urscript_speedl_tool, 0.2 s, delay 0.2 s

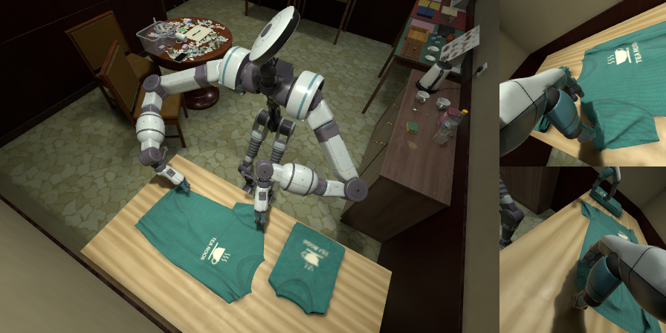R -350 1180 655, -1 100 0, 86 1 -50, 80, tips 22 8 153, 30 108 154, 6 108 154. L 95 1115 479, 1 100 -1, -5 1 100, 81, tips 21 -7 154, 30 -108 154, 6 -108 155. Base. Camera 2012, 4 83 56, 100 -5 0

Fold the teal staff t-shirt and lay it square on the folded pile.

speedl(in_tool([0.000, 0.003, -0.008, 0.00, 0.00, 0.00]), a=5) # right
rq_move(82) # right
set_thumb([0.000, 0.000, 0.000]) # right
set_index([0.000, 0.000, 0.000]) # right
set_middle([0.000, 0.000, 0.000]) # right
speedl(in_tool([-0.006, 0.008, 0.016, 0.00, 0.00, 0.00]), a=5) # left
rq_move(83) # left
set_thumb([0.000, 0.000, 0.000]) # left
set_index([0.000, 0.000, 0.000]) # left
set_middle([0.000, 0.000, 0.000]) # left
set_base([0.000, 0.000, 0.00])
